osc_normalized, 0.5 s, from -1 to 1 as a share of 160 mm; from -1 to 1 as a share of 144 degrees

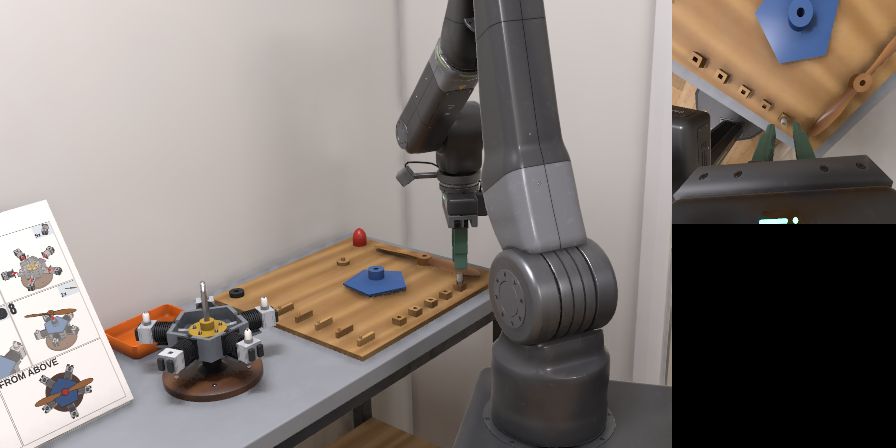R 238 -325 885, 0 1 -100, 29 -96 0, 24. Base. Camera -26 988 1424, 32 -89 -33, -94 -32 -6

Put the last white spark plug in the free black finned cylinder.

[0.004, -0.001, -0.110, 0.000, 0.000, 0.000, 0.56, 0.000, 0.000, 0.000]
